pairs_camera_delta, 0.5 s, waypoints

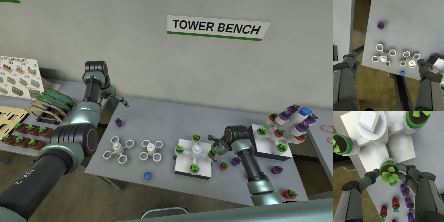R 257 227 783, -13 57 81, 43 -71 56, 38, tips 0 -27 146, 12 28 147, -12 28 147. L -290 -27 786, 0 62 79, 100 -7 6, 126, tips 0 75 145, 12 -74 147, -12 -74 147. Base. Head -5 52. Camera 1634, 0 -61 -79

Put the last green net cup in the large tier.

R: position x=+0 y=+14 z=+18 rotation rx=+0.2 ry=-0.1 rz=+0.1 grip=-15 thumb thumb_x=+0 thumb_y=+10 thumb_z=-2 index index_x=+0 index_y=-8 index_z=-2 middle middle_x=+0 middle_y=-7 middle_z=-2 | L: position x=+0 y=+0 z=+0 | base forward=+0 left=+0 turn_left=+0.0
